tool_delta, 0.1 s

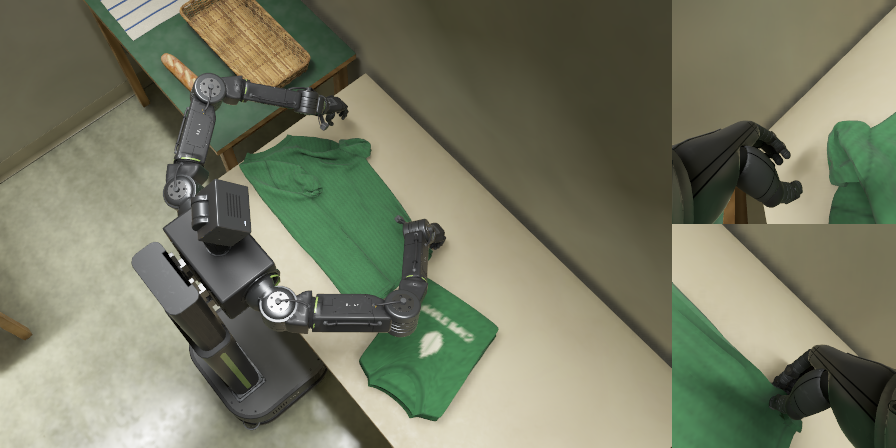R 204 2002 807, -14 99 -10, 79 17 59, 0, tips 13 29 105, 22 40 105, 4 42 107, -11 38 102, -23 40 92. L -72 1923 1203, 0 100 0, -80 0 -60, 30, tips 13 -19 104, 18 -61 105, 3 -61 105, -10 -61 102, -23 -63 92. Base. Camera 2030, -4 92 40, 100 4 0

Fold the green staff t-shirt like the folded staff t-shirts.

R500500500t501522491i493489495m500492496r500500500l500500500 L510503516501500483490t501495499i500503500m500502500r500500500l500500500 B500500500
